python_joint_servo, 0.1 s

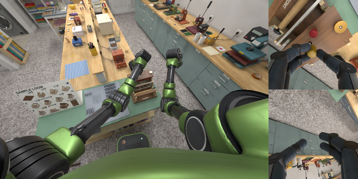R joints 16 27 99 -39 -103 -75, 655 -456 306, 55 -16 -82, 53 83 19, 25, tips 0 -22 145, 12 20 147, -12 20 146. L joints -37 48 60 -37 -97 -96, 657 -143 268, 8 -14 -99, 62 78 -6, 9, tips 0 13 145, 12 -13 146, -12 -12 147. Torso joints 768. Base. Camera 103 -15 899, 51 -9 -85, -17 -99 0
right.servo_j([0.279, 0.477, 1.724, -0.673, -1.806, -1.309])
right.gripper.move(0.025)
right.move_thumb(0.000, -0.022, 0.145)
right.move_index(0.012, 0.020, 0.147)
right.move_middle(-0.012, 0.020, 0.146)
left.servo_j([-0.647, 0.835, 1.044, -0.643, -1.688, -1.678])
left.gripper.move(0.009)
left.move_thumb(0.000, 0.013, 0.145)
left.move_index(0.012, -0.013, 0.146)
left.move_middle(-0.012, -0.012, 0.147)
torso.move(0.768)
base.move(0.000, 0.000, 0.000)

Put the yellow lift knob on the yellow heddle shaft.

right.servo_j([0.278, 0.476, 1.725, -0.674, -1.807, -1.309])
right.move_middle(-0.012, 0.021, 0.146)
left.servo_j([-0.662, 0.858, 0.971, -0.633, -1.619, -1.676])
left.gripper.move(0.000)
left.move_thumb(0.000, -0.007, 0.135)
left.move_index(0.012, 0.003, 0.139)
left.move_middle(-0.012, 0.005, 0.139)
